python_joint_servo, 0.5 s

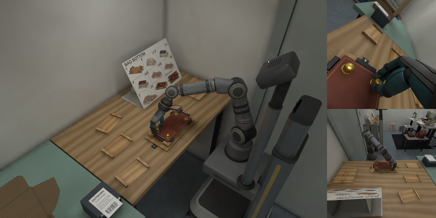R joints 17 15 50 95 18 50 -54, 425 274 57, 0 -1 -100, 26 97 -1, 9, tips 12 25 104, 20 47 105, 5 48 106. Torso joints 343. Base. Camera -179 1008 1006, 46 -60 -65, -79 -62 1
arm.servo_j([0.296, 0.263, 0.868, 1.654, 0.316, 0.881, -0.950])
arm.gripper.move(0.009)
arm.move_thumb(0.012, 0.025, 0.104)
arm.move_index(0.020, 0.047, 0.105)
arm.move_middle(0.005, 0.048, 0.106)
torso.move(0.343)
base.move(0.000, 0.000, 0.000)

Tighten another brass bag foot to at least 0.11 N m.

arm.servo_j([0.007, 0.068, 0.754, 1.817, -0.488, 0.747, 0.750])
arm.gripper.move(0.000)
arm.move_thumb(0.014, 0.038, 0.100)
arm.move_index(0.019, 0.042, 0.103)
arm.move_middle(0.004, 0.040, 0.102)
